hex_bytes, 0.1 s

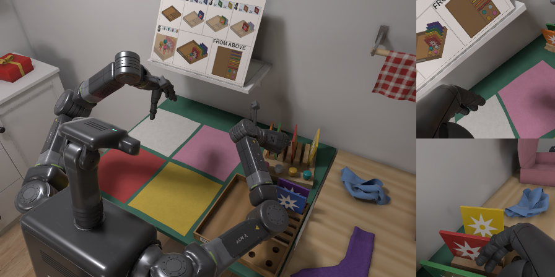R 240 844 919, 22 73 64, 95 0 -32, 20, tips 15 29 124, 24 64 125, 6 64 126, -10 40 66, -21 39 60. L -168 643 876, 0 100 0, -51 0 -86, 96, tips 15 12 123, 21 -106 124, 4 -106 125, -13 -107 122, -28 -104 102. Base. Camera 956, -2 67 74, 100 3 0

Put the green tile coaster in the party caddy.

7FD80681A800800800CBD800800800800800800800800800800800800800800800800800800800800800000800800800800800800800800800800800800800800800800800800
